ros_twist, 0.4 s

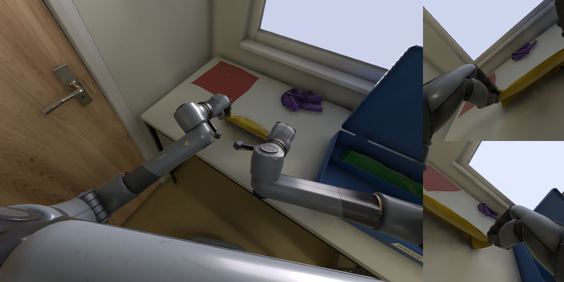R 508 -146 878, 39 -18 -90, 81 -40 43, 0, tips 15 40 124, 24 51 125, 6 54 125, -13 48 121. L 599 40 875, 38 -19 -91, -81 40 -42, 0, tips 16 -38 124, 24 -51 125, 6 -53 125, -13 -48 121. Base. Head 10 56. Camera 120 12 1396, 55 10 -83, 17 -99 0

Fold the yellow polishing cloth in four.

right_twist: {linear: {x: -0.040, y: 0.020, z: -0.039}, angular: {x: -0.04, y: -0.11, z: 0.00}}
right_gripper: {position: 0.000}
right_thumb: {thumb_x: 0.000, thumb_y: 0.000, thumb_z: 0.000}
right_index: {index_x: 0.000, index_y: 0.000, index_z: 0.000}
right_middle: {middle_x: 0.000, middle_y: 0.000, middle_z: 0.000}
right_ring: {ring_x: 0.000, ring_y: 0.000, ring_z: 0.000}
left_twist: {linear: {x: -0.040, y: 0.018, z: -0.038}, angular: {x: -0.05, y: -0.09, z: 0.00}}
left_gripper: {position: 0.000}
left_thumb: {thumb_x: 0.000, thumb_y: 0.000, thumb_z: 0.000}
left_index: {index_x: 0.000, index_y: 0.000, index_z: 0.000}
left_middle: {middle_x: 0.000, middle_y: 0.000, middle_z: 0.000}
left_ring: {ring_x: 0.000, ring_y: 0.000, ring_z: 0.000}
cmd_vel: {linear: {x: 0.000, y: 0.000}, angular: {z: 0.000}}
head: {pan: 0.00, tilt: 0.00}
